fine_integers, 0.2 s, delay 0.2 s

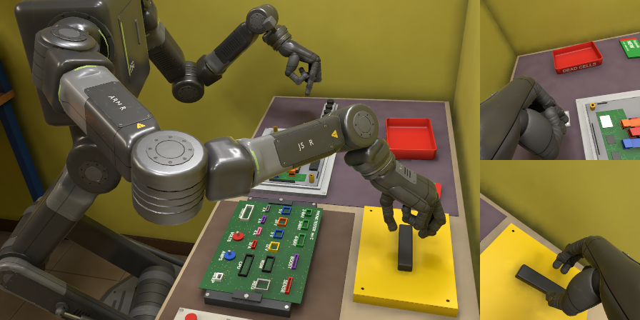R 585 -328 65, 0 0 -100, 96 -27 -1, 34, tips 15 23 124, 24 72 126, 6 72 125, -10 41 62, -22 40 56. L 461 191 101, -1 -41 -91, -100 2 0, 0, tips 21 -44 81, 17 -48 125, 6 -44 74, -10 -40 66, -23 -38 60. Base. Camera 362 -992 636, -7 85 -53, 99 2 -10
58533,-32803,6456,-24953,-18990,12,3390,1516,2267,12437,2397,7162,12576,624,7153,12546,-994,4089,6155,-2151,3964,5574,46091,19114,10128,19657,-20017,4220,0,2149,-4414,8054,1720,-4814,12465,587,-4357,7445,-1008,-3974,6635,-2253,-3827,6025,0,0,0

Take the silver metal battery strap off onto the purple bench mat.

58466,-32610,6389,-24962,-18986,29,3394,1532,2266,12442,2394,7171,12574,620,7091,12546,-996,4004,6543,-2151,3864,5974,46105,19111,10123,19650,-20008,4228,0,2146,-4424,8038,1650,-4881,12507,587,-4357,7435,-1010,-3974,6624,-2242,-3829,6071,2,-2,1
